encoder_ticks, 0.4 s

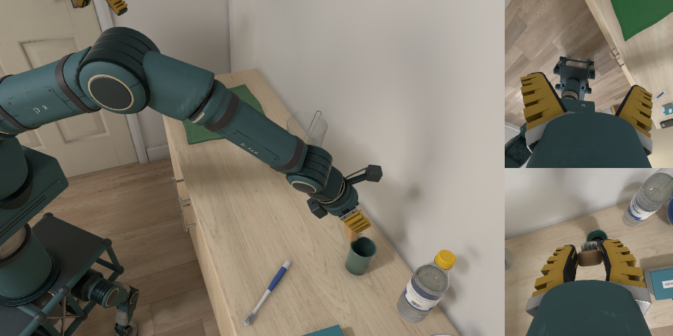R joints 72 41 2 69 20 16 -39, 325 -862 194, 37 -49 -79, -80 -60 -1, 35. L joints -41 40 -8 78 -12 73 39, 529 -92 420, 0 0 -100, 0 -100 0, 87. Torso joints 115. Camera -207 -864 790, 66 30 -69, 42 -91 1
2872,2513,2073,2835,2277,2235,1601,35,1586,2508,1957,2939,1913,2882,2487,87,115

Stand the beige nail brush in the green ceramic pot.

2818,2551,1992,2780,2295,2184,1700,32,1586,2508,1957,2939,1913,2883,2487,87,115
